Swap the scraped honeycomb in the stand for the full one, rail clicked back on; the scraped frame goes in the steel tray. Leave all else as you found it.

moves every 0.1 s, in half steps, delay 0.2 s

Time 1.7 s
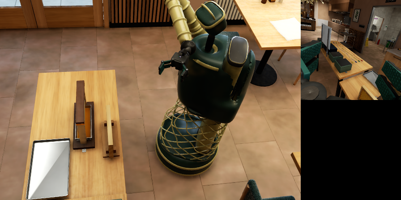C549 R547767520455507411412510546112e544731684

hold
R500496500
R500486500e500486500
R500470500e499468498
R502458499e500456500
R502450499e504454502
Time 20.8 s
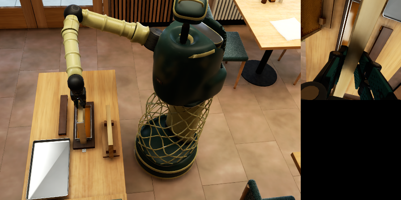C549 R425839526497598520401501485025e406762631

R502406499
R503398500
R503396500e515462505
R502396499
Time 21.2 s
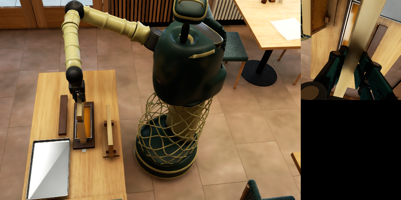C549 R425819526497598520401500485025e409754634

R499400496501500502500
R492410473499500508500
R482426446496500514500e531444457
R471454422496500517500e538438434
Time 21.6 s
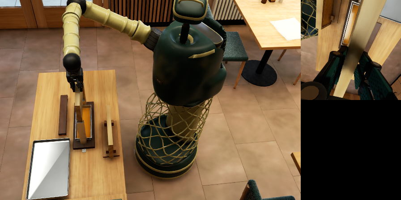C549 R424798522494598519401497484025e413745632

R465474406497500518500
R461488398497498518500
R459496395496498520500
R460500397496500520500
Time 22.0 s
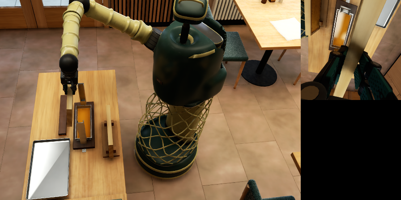C549 R417793505483597518402486484025e420736615

R461504398495500518500
R461516398495498518500
R461530401496498520500
R462544405496500522500
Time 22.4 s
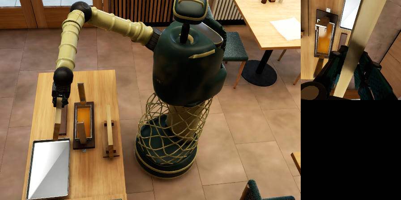C549 R407795480470594515405472485025e426737594

R467556411496500522500
R471570422496498522500
R475582432496498522500
R477592443496500520500
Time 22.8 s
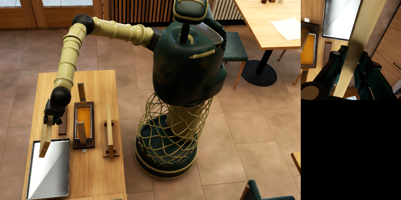C549 R400806463457589513410459485025e431743576

R480598453496500520500
R485602462496498520500
R488604468497498518500
R489606472498498515500
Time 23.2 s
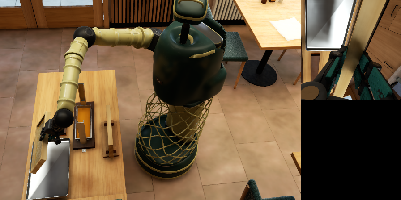C549 R396826452445583511417446487025e433753564

R492606473498500515500e504564459
R490602474498500515500e507564459
R493594477498498515500
R495572488
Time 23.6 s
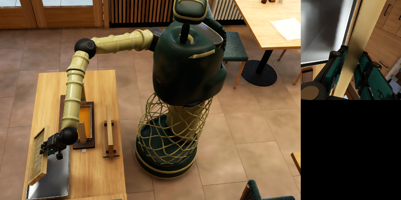C549 R393849446436576510423437487025e435766555

R500550497498500504500
R500524500
R503508500
hold
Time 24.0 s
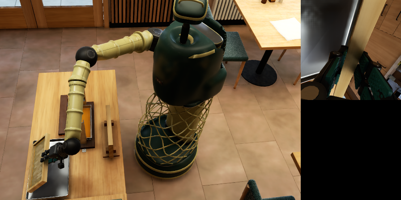C549 R392861444433573509426434488025e436773551

hold
R500516500
R500534500
R502542499
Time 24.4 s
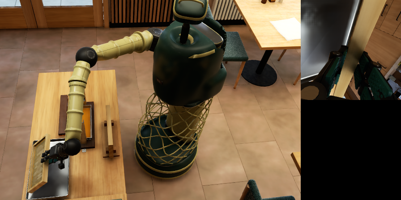C549 R392863444433574509426434488025e436774551

R500536500501498502510
R501520502
hold
hold
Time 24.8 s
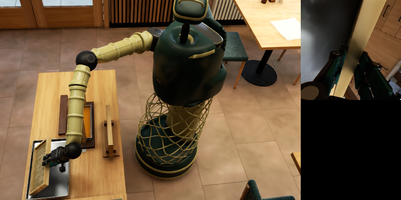C549 R392869444432573509426434487036e436778549

R500502500500502500516
R500510500
R501522502500500497518
R505534503500498494500
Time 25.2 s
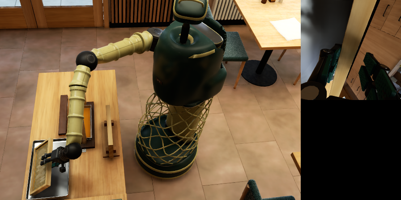C549 R393871444433573510426434488055e436779549

R512544505500500494509
R518546503502500496500
R521544503500500497500
R522542504500500497500
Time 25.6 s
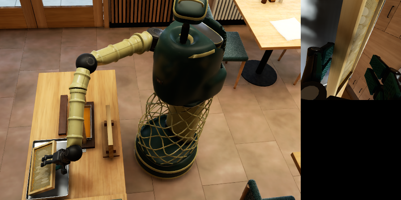C549 R395879445435576510424437487072e435783548

R521536506502500496500
R528522505500500497500
R534514505
R522506504
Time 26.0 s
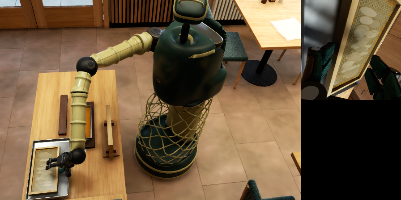C549 R400887446437577510422438487072e436787547

hold
R500500500
hold
R503496500
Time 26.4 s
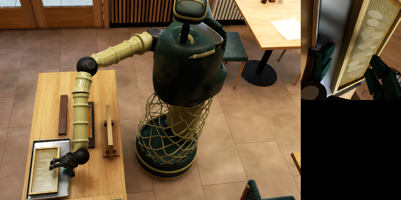C549 R403888446437577510422438487072e436787547

R508482501
R515462502
R525436507499500496500
R529416515496498493508
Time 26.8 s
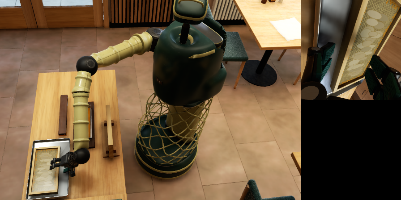C549 R405882447437577510422439487072e436783548

R528406520492498488500
R528404526491496484500
R531406529491496481500
R535408533491496481500
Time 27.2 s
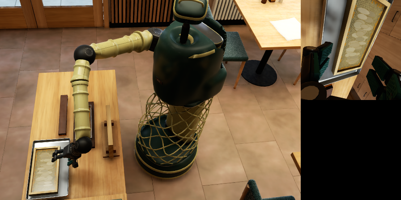C549 R411864451443582504418444488080e431768558

R540412539490496480500
R547418547490496480500
R553426552489496478500
R559434555489496478500
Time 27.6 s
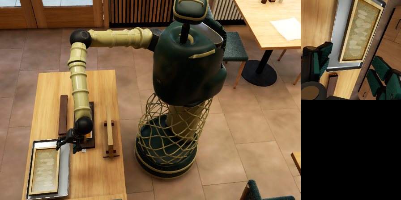C549 R420845459455589496411455489080e425756575

R563448562489496478500e467482587
R568460568489494478500e467490590
R572474573490494480500e470494585
R575482573488496481500e474500579
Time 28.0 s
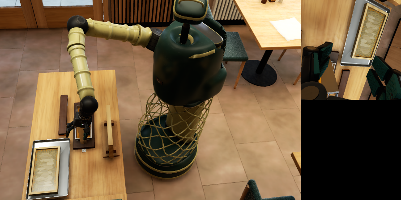C549 R433833473470594485406468489080e418751594

R575494573490496482500
R574504576491496481500
R576512574490496480500
R575520573489494478500
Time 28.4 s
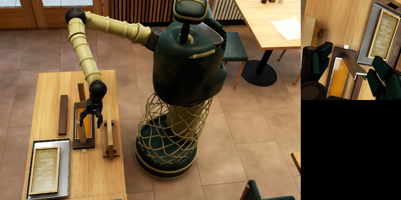C549 R452831491484596475403481488080e413751611

R571536568487494477500e471546570
R563552562487494477500e470560563
R544570544487494479500e474566547
R527578524490496482500e477568531
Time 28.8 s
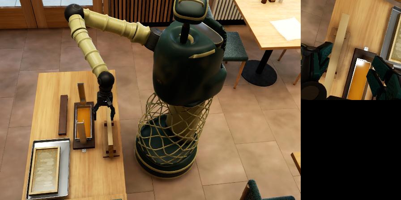C549 R465838504498594466401493486080e408759626

R514566509495498488500
R505546503
R503522500499498498500
hold
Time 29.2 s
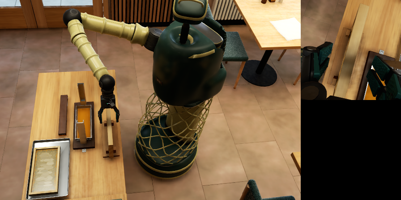C549 R468852507506592462401500484080e404769629

R500500500
hold
hold
hold
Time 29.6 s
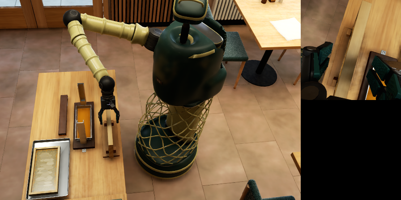C549 R468853507507592461401500483080e404770630

R497510500500500500465
R496522498
R497526500
R500524500
hold
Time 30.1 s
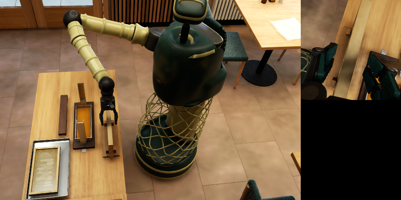C549 R468856507507592461401500483045e404772629

hold
hold
R500500500500500500460
R500500500500500500460
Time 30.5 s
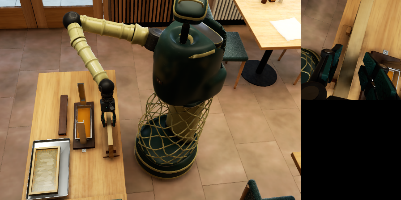C549 R468858507507592461401500483045e404773629

R502500499500500500460
hold
hold
R501500502500500500463
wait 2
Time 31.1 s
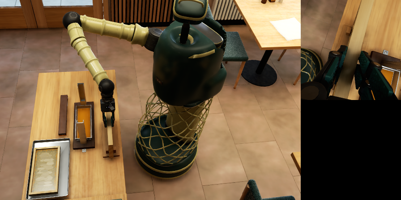C549 R468858507507592461401500483026e404773629

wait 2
R500480500
R500458500
R499432498e508470515
R500414503e508466525
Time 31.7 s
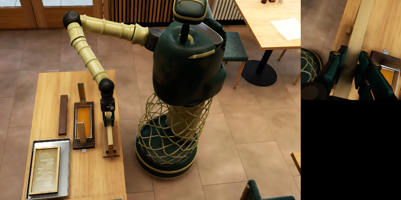C549 R468853507507592462401501483026e404771629

R494402505e511462530
R487394506496500501500
R485388508
R485384508494502500500
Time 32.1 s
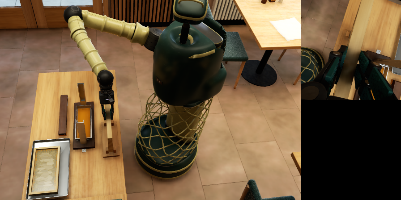C549 R466836508507592462401501483026e406763635

R481384509
R477386513e513472542
R471388515494500502500e510482545
R463390519493500501500e511484549
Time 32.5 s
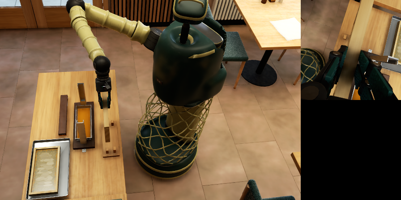C549 R461810511507592461401501483026e409755643

R453396525
R441408533494502500500
R427432541
R415454548494502500500
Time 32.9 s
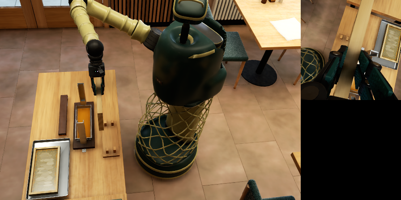C549 R452792516508591459401501483026e411752654

R407478552494502500500
R407498552
R422520545497502500500
R440534534497502500500
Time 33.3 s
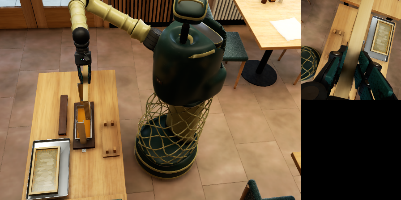C549 R432788527508590457401501484026e412759669

R467538521e497538530
R492530507e495526512
R504514499e498508504
hold
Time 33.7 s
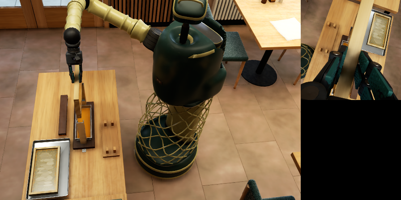C549 R424797532507590456401501485026e412766676

hold
hold
R500498500497500500500
R503502500
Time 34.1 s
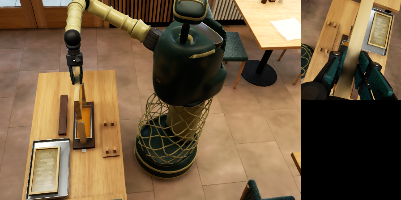C549 R424797532507590456401501485026e412766676

R504510502
R503514503
R501512510
R500508516501500502500
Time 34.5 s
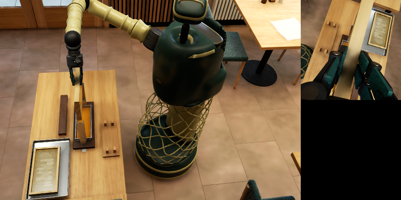C549 R424801532507589456401501485026e411768676

R501512507504500502500
R503520495506500500500
R504528489508500501500
R504532489507500502500
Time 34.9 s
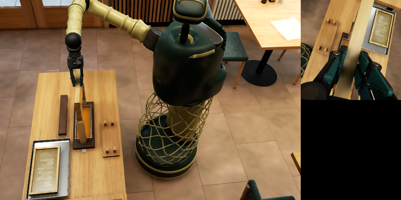C549 R424806532507591458401501485026e411769677

R503540492503500500500
R503552495
R503564497
R503570500e493532498
